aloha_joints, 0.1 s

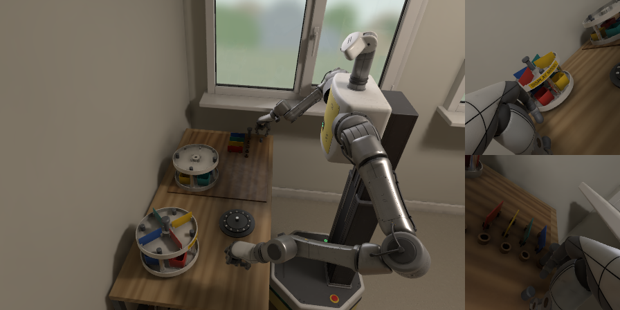R joints -24 72 -25 113 6 -35 76, 388 -535 68, 0 1 -100, 97 -25 0, 20, tips 14 25 134, 17 77 135, 7 47 80, -11 43 71. L joints -26 73 -14 120 26 -19 36, 440 475 149, 20 -5 -98, -94 27 -21, 12, tips 16 -31 122, 18 -72 124, 7 -47 80, -11 -43 71. Torso joints 811. Base. Camera 394 1145 1129, 9 -80 -59, -99 -12 2
[-0.456, 1.276, -0.241, 2.092, 0.457, -0.333, 0.624, 0.12, 0.016, -0.031, 0.122, 0.018, -0.072, 0.124, 0.007, -0.047, 0.080, -0.011, -0.043, 0.071, -0.423, 1.265, -0.436, 1.968, 0.097, -0.605, 1.334, 0.20, 0.014, 0.025, 0.134, 0.017, 0.077, 0.135, 0.007, 0.047, 0.080, -0.011, 0.043, 0.071, 0.811, 0.000, 0.000, 0.000]

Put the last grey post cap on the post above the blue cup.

[-0.456, 1.276, -0.241, 2.092, 0.457, -0.334, 0.624, 0.11, 0.016, -0.030, 0.122, 0.018, -0.072, 0.124, 0.006, -0.048, 0.080, -0.011, -0.043, 0.071, -0.419, 1.262, -0.439, 1.965, 0.098, -0.606, 1.332, 0.20, 0.014, 0.026, 0.134, 0.016, 0.077, 0.135, 0.006, 0.047, 0.081, -0.011, 0.043, 0.071, 0.811, 0.000, 0.000, 0.000]
